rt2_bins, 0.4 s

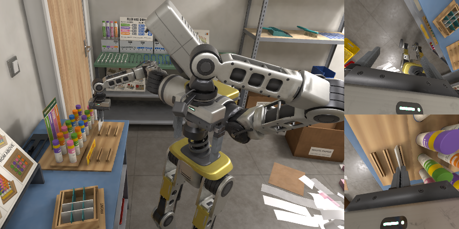R 143 -600 95, 2 -2 -100, 75 -66 3, 2. L 320 245 493, 0 0 -100, 0 -100 0, 110. Base. Camera 719 570 865, -60 -62 -50, -74 67 6

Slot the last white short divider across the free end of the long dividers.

0 122 158 180 127 127 133 255 128 128 128 128 128 128 0 128 128 128
